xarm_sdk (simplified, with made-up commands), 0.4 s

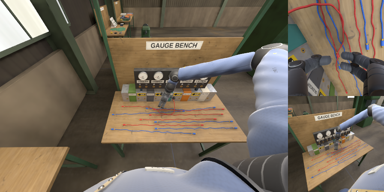R 702 -272 122, 9 14 -99, -86 51 -1, 22, tips 0 -23 159, 15 22 160, -15 22 160. Base. Camera 136 -19 887, 67 -9 -74, -14 -99 0
arm.set_servo_cartesian([701.7, -272.0, 122.3, -179.4, 9.5, -120.3])
arm.set_gripper_position(124)
arm.move_thumb(0.0, -23.2, 158.5)
arm.move_index(15.2, 21.5, 159.8)
arm.move_middle(-15.2, 21.7, 159.9)
base.move(0.0, 0.0, 0.0)

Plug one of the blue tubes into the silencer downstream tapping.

arm.set_servo_cartesian([707.3, -216.3, 105.0, -179.5, 8.0, -105.2])
arm.set_gripper_position(123)
arm.move_thumb(0.0, -23.1, 158.5)
arm.move_index(15.2, 21.4, 159.8)
arm.move_middle(-15.2, 21.4, 159.8)
